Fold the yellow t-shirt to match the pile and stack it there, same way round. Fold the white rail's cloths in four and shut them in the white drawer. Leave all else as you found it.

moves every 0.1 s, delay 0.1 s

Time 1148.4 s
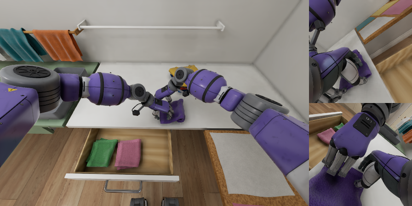C552 R512630347509600500400509500039t515520625i521573625m504574626r488574621e571565290 L512630327512599500401512500038t516480624i521427625m504426625r487426621e428548298 E500552

hold
hold
R500502500 L500501500
R499503500 L499503500
R499504500 L499504500
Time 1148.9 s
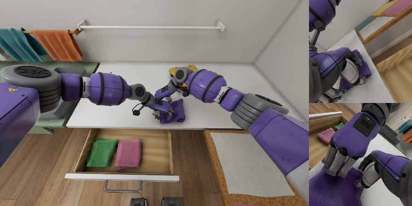C552 R512631347509600500400509500039t515520625i521573625m504574626r488574621e570565290 L512631327512599500401512500038t516480624i521427625m504426625r487426621e428548297 E500552

R499504500 L499504500
hold
L500501500
hold
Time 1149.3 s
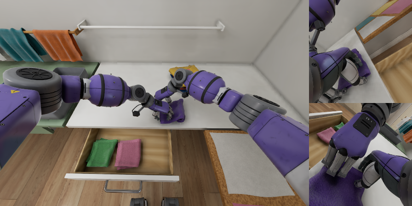C552 R512632347509600500400509500039t515520625i521573625m504574626r488574621e570566290 L512632327512599500401512500038t516480624i521427625m504426625r487426621e428549297 E500552

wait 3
R500501500 L500501500
R500504500 L500503500
R500506500 L501505500
R501506500 L501506500
R500505500 L500506500
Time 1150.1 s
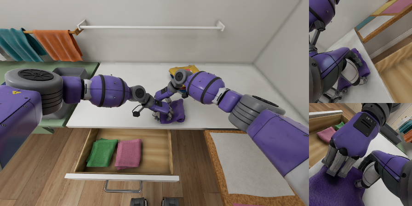C552 R512633348509600500400509500039t515520625i521573625m504574626r488574621e569566290 L512633327512599500401512500038t516480624i521427625m504427625r487426621e429550297 E500552

R500505500 L500505500
Lt499500500
Rt500501499 L500504500
Rt500502499m500501500
